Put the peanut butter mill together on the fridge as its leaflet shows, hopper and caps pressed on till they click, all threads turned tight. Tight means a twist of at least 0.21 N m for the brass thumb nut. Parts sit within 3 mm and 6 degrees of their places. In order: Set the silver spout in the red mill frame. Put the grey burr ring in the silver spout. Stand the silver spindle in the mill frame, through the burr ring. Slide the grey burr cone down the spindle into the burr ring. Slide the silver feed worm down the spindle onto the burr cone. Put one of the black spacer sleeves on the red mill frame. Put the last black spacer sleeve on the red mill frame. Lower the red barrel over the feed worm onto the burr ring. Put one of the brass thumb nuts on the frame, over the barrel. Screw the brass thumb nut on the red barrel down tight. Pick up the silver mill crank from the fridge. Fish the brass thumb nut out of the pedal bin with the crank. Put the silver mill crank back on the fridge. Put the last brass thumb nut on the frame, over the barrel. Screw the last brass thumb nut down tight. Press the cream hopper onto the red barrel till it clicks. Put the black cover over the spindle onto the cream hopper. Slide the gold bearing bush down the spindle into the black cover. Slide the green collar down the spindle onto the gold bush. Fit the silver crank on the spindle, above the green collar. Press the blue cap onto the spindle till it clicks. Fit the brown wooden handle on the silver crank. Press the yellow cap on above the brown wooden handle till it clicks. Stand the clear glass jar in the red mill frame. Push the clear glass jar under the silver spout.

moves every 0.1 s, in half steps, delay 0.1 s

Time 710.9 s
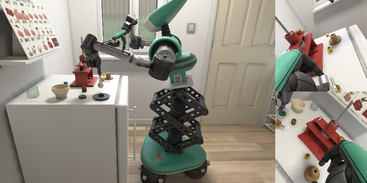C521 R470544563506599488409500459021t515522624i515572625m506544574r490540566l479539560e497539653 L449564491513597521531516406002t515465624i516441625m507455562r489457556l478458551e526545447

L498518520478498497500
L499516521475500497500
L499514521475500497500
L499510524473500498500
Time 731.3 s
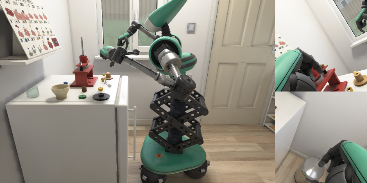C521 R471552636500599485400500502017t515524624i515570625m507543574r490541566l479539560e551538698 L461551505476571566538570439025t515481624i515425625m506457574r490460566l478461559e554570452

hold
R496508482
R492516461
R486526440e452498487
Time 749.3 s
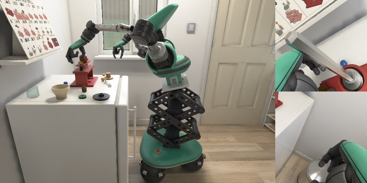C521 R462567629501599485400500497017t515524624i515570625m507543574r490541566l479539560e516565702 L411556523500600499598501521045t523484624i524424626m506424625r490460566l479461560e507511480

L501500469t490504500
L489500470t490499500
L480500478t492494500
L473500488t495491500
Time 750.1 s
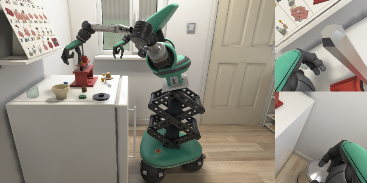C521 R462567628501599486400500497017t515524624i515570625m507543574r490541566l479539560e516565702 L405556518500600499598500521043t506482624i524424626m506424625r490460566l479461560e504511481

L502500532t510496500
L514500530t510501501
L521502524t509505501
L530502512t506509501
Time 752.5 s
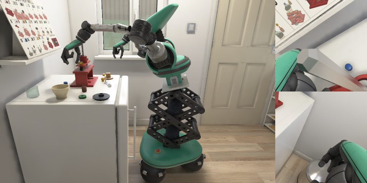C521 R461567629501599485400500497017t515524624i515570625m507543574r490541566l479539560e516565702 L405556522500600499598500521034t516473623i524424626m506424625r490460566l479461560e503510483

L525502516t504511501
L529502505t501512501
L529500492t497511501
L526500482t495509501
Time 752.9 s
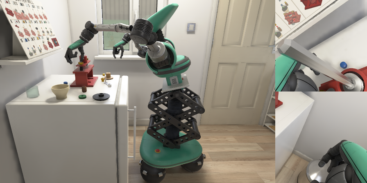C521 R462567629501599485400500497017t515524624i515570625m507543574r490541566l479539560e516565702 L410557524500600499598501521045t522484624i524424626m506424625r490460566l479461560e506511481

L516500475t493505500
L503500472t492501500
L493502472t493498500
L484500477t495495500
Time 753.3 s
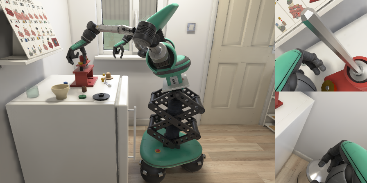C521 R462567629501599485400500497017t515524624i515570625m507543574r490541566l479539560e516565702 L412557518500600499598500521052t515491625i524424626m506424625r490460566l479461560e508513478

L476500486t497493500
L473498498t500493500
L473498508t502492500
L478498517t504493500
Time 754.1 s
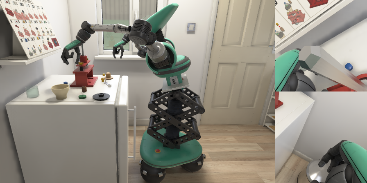C521 R461567629501599485400500497017t515524624i515570625m507543574r490541566l479539560e516565702 L405557522500600499598500520033t515472623i524424626m506424625r490460566l479461560e503510483

L528502519t507509501
L532502505t503512501
L529502492t500513501
L526502482t496512501
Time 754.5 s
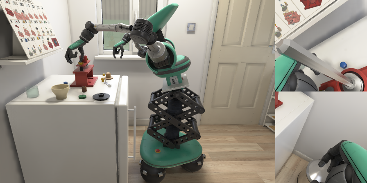C521 R462567629501599485400500497017t515524624i515570625m507543574r490541566l479539560e516565702 L410557524499600499598501521041t523480624i524424626m506424625r490460566l479461560e506510481

L516502475t494509501
L506500469t492505501
L495502471t491501500
L486500476t491496500
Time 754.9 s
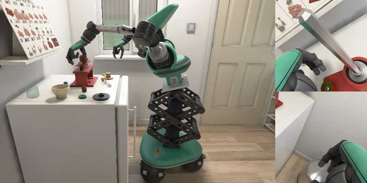C521 R462567629501599485400500497017t515524624i515570625m507543574r490541566l479539560e516565702 L412557519500600499598500521053t518492625i524424626m506424625r490460566l479461560e508513478

L476500483t493493499
L472500494t495490499
L472500507t499489500
L478500517t502492500
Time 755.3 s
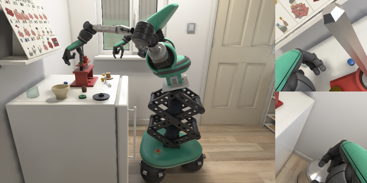C521 R462567628501599485400500497017t515524624i515570625m507543574r490541566l479539560e516565702 L407557517500600499598500521048t508487624i524424626m506424625r490460566l479461560e506512480

L487498526t506492500
L496500531t508494500
L508500532t510498501
L518502526t510504501
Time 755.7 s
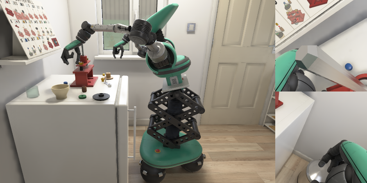C521 R461567628501599486400500497017t515524624i515570625m507543574r490541566l479539560e516565702 L405557521500600499598500520034t511473623i524424626m506424625r490460566l479461560e503510483

L523502525t509509502
L518502526t506512502
L527500512t502512502
L546500481t498505500
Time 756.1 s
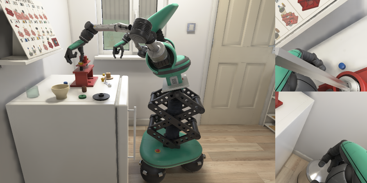C521 R462567629501599485400500497017t515524624i515570625m507543574r490541566l479539560e516565702 L410557526500600499598501521044t520483625i524424626m506424625r490460566l479461560e504509483

L551500467t496501500
L534498478t495499500
L513498494t497499500
L503500500
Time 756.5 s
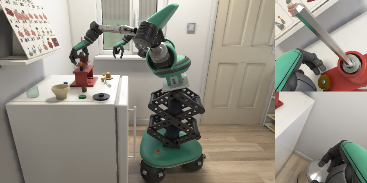C521 R462567628501599485400500497017t515524624i515570625m507543574r490541566l479539560e516565702 L416557522499600499598501521044t515483625i524424626m506424625r490460566l479461560e510513477

hold
hold
hold
hold
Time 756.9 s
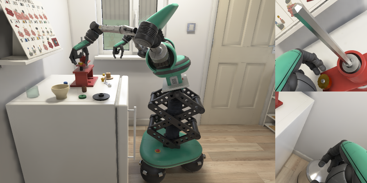C521 R462567629501599485400500497017t515524624i515570625m507543574r490541566l479539560e516565702 L416557521500600499598500521044t515483625i524424626m506424625r490460566l479461560e510513477

L500500503t500497500i500503500m500502500
L500500503500494500500t500496500i500502500m500501500
L498498501500462500500t500490498i499505499m500504499r500500498l500500498
L500498500500432500500t500498500i500501500m500501500r499500500l500499500
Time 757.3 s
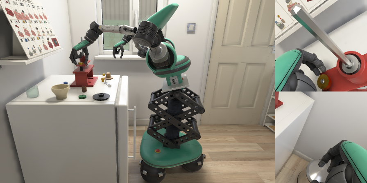C521 R462567629501599485400500497017t515524624i515570625m507543574r490541566l479539560e516565702 L416557522500600500595500530038t515479624i524427625m506426625r490460566l479461559e509511479

L501498502498442501500t500501500m500501500r499500500l500500501
Lr500500501l500500501
L500500497500494500500
hold
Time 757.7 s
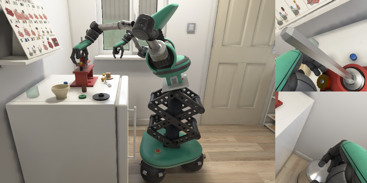C521 R462567629501599485400500497017t515524624i515570625m507543574r490541566l479539560e516565702 L416557522500600499585501553038t515479624i524427626m506426625r490460566l478461560e507505485

hold
Lt500494500i500506500m500505500
Lt500489500i500511500m500510500
Lt500494499i500503499m500502500
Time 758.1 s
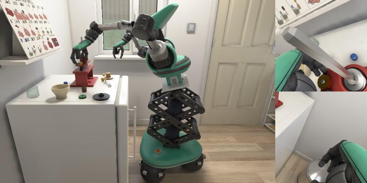C521 R462567629501599485400500497017t515524624i515570625m507543574r490541566l479539560e516565702 L416557522500600499585501553029t515475625i524432626m506431625r490460566l478461560e507505485

Lt501481495i499508498m500507498r500499498l500500498
Lt503468487i498513495m499512494r500500497l501500497
Lt505459481i497518494m499518492
L499498498500510500500t505461481i497518493m499515493r500500497l501499497
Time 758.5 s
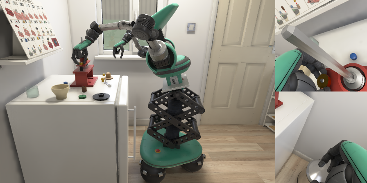C521 R462567629501599485400500497017t515524624i515570625m507543574r490541566l479539560e516565702 L416557522500600499585501553021t515471624i524435625m506435624r490460563l479461557e507505485

L498498497500526500500t505459480i497520493m500517493r500500497
L498498497500546500500l501500498
L498498497500564500500t504462481m500516493r500500497l500500498
L499498498500574500500t503463483i498518494m500515494l500500498
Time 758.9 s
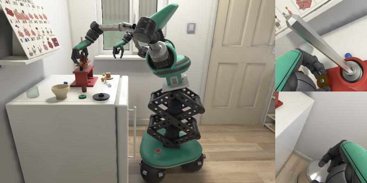C521 R462567629501599485400500497017t515524624i515570625m507543574r490541566l479539560e516565702 L416557522500600499596500528020t516471624i523436625m506436624r490460560l479460555e509511479

L499498498500578500500t502467486i498516495m500513495r500499497l500500498
L499498498500578500500t502469487i499514495m500511495l500499498
L499500498500578500500t501472489i499513496m499510496r500499498
L497500500500578500500t501474490i499512496m499509496
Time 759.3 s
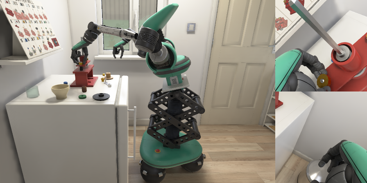C521 R462567629501599485400500497017t515524624i515570625m507543574r490541566l479539560e516565702 L416557522500600499597499476020t516471624i524436625m506435624r490459558l479459552e511521472

L497498500500576500500t501476492i498511497r499499499l500499499
L497498500500566500500t501477492i498510497m500508497
L498498501503548500500r499499499
L498498501503534500500t500476492r500499499
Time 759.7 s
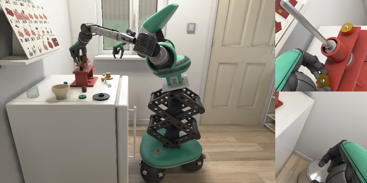C521 R462567629501599485400500497017t515524624i515570625m507543574r490541566l479539560e516565702 L416557522500600499577499437021t516472624i524435625m506436624r490458557l478458551e508525471

L501498502500528500500t500474490i498512496
L500498503500522500500t500473490m500508497r500499499
L500498503500514500500
Lt500472490i498514496
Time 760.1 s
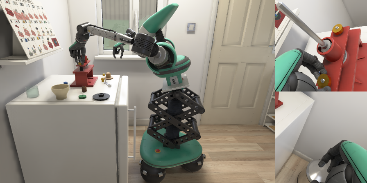C521 R462567629501599485400500497017t515524624i515570625m507543574r490541566l479539560e516565702 L416557521500600499567500426021t517471624i523435625m506437624r490457556l478458551e506525472

Lt499472489i499514495
L500498503500500500500
Lt499479493i499511497m500506498
Lt500493498i499503499m500502499
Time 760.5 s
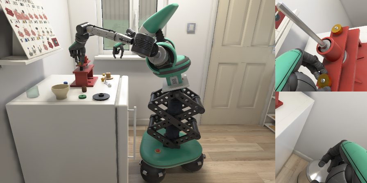C521 R462567629501599485400500497017t515524624i515570625m507543574r490541566l479539560e516565702 L416557522500600499567500426021t516472624i524435625m506436624r490457556l478458551e506525472

Lt501501500i499499500m500499500
Lt501501500i499498500m500499500
Lt500501500i500498500m500498500
Lt500501500i500497500m500497500
Lt500505499i500494500m500494500r500501501l500501501
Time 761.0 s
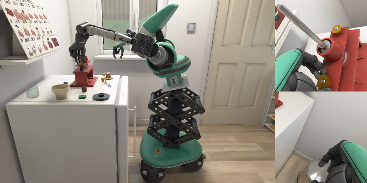C521 R462567629501599485400500497017t515524624i515570625m507543574r490541566l479539560e516565702 L416557522500600499567500426026t516475624i523433625m506435624r490457556l478458551e506525472

Lt499506500m500494501r500501502l501502503
Li500496500m500495501r500502506l501502505
Lt499502500m500497501r500501504
Lt499500500
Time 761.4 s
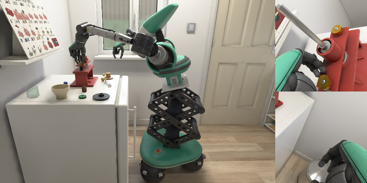C521 R462567629501599485400500497017t515524624i515570625m507543574r490541566l479539560e516565702 L416557522500600499567500426038t516481624i523427625m506428625r490459560l479461555e506525472

Lr500502503l500500502
Lt500499500r500502503
Lr500501503l500500502
Lr500500502l500500502
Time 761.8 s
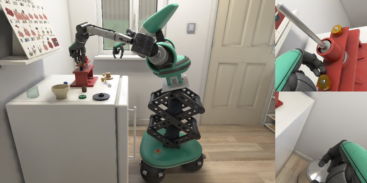C521 R462567629501599485400500497017t515524624i515570625m507543574r490541566l479539560e516565702 L416557522500600499567499426038t515480624i523427625m506427625r490461564l478461558e506525472

hold
Lr500499501
L501498502r500499501l501500501
L501498502500484500500r500499501
L501498502500454500500
L500500500500430500500
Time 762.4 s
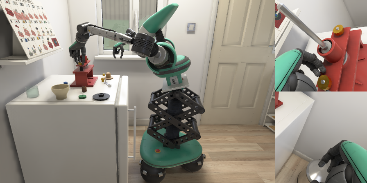C521 R462567629501599485400500497017t515524624i515570625m507543574r490541566l479539560e516565702 L416557522500600499576499435038t515480624i523427625m506427625r490460566l479461559e508524472

L501498502501420502500
L501498502501420502500
L500498500500420500500
L500500500500420500500e498452527
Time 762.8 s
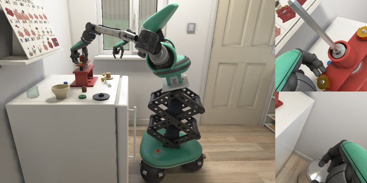C521 R462567629501599485400500497017t515524624i515570625m507543574r490541566l479539560e516565702 L416557522500600500599500484038t515480624i523427625m506427625r490460566l479461560e511519473

L500498500498418501500
L500498500498436501500
L500498500500466500500
hold
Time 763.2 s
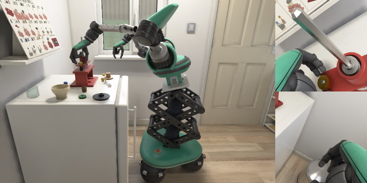C521 R462567629501599485400500497017t515524624i515570625m507543574r490541566l479539560e516565702 L416557522500600499596500527038t515480624i523427625m506427625r490460566l479461560e510510479

L502500499500498500500
hold
hold
Lt500498500i500502500m500502500
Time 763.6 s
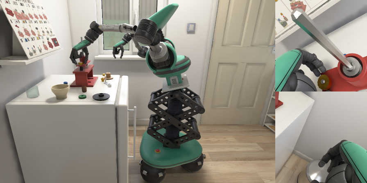C521 R462567629501599485400500497017t515524624i515570625m507543574r490541566l479539560e516565702 L416557522500600499596500528038t515480624i523427625m506427625r490460566l479461560e510510479

Lt500492500i500507500m500508500
L500500500t500497500i500503500m500502500
Lt501489498i500505499m500505498r500500499l500500499
Lt500499500i500501500m500502500r500500501l500501500
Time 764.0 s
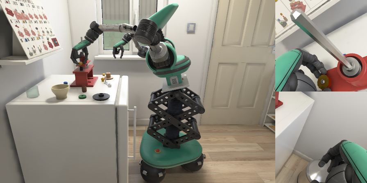C521 R462567629501599485400500497017t515524624i515570625m507543574r490541566l479539560e516565702 L416557522500600499596500527026t515474624i523432625m506433624r490460565l479461559e510510479

Lt500502500i500503500m500504500l500501500
Lr500500501l500500501
Li500503500m500499500
Li500503500
Lt501485497i500505499m500507498r500500498l500500499
Lt503469489i498513495m500515494r500500497l501500497
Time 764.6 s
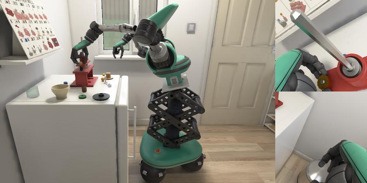C521 R462567629501599485400500497017t515524624i515570625m507543574r490541566l479539560e516565702 L416557522500600499596500527027t515476624i523436625m506433625r490460566l479461560e510510479

Lt505458481i497519492m499521490r500500497
L500498500500504500500t503467486i498515494m499516492r500500497l501499497
L500498500500518500500t502472490i499513496m499515494r500500497l501500497
L500498500500536500500t503469487i499515495m500516493r500500497
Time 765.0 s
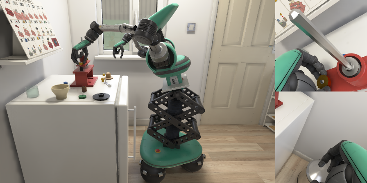C521 R462567629501599485400500497017t515524624i515570625m507543574r490541566l479539560e516565702 L416557522500600499597500525020t516471623i523437624m505436624r490460563l479461557e510511478

L500498500500554500500t502470488i498514495r500500497l500500498
L500500500500564500500t501471488m501515494r500500497l500500498
L500500500502570499500t499471488m501514494l500500498
L501500502500572500500t497473490i498513496m501512495r500499497l500499498
